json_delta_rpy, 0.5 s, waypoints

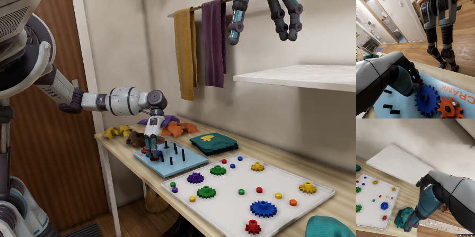R 566 -352 525, 0 0 -100, 100 0 0, 119, tips 21 -14 152, 30 130 154, 6 130 155. L 458 256 53, -1 -2 -100, 46 89 -2, 12, tips 21 -41 153, 33 -73 154, 8 -73 154. Camera 165 -845 518, 35 90 -26, 92 -38 -8

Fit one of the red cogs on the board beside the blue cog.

{"right": {"position": {"x": 0.2, "y": 0.1, "z": -0.1}, "thumb": {"thumb_x": -0.1, "thumb_y": 0.1, "thumb_z": 0.0}, "index": {"index_x": 0.0, "index_y": -0.1, "index_z": 0.0}}, "left": {"position": {"x": -0.1, "y": -0.1, "z": 3.5}, "grip": 0.13, "thumb": {"thumb_x": -0.2, "thumb_y": 2.4, "thumb_z": 0.4}, "index": {"index_x": 0.1, "index_y": -1.2, "index_z": 0.2}, "middle": {"middle_x": 0.0, "middle_y": -2.1, "middle_z": 0.4}}}
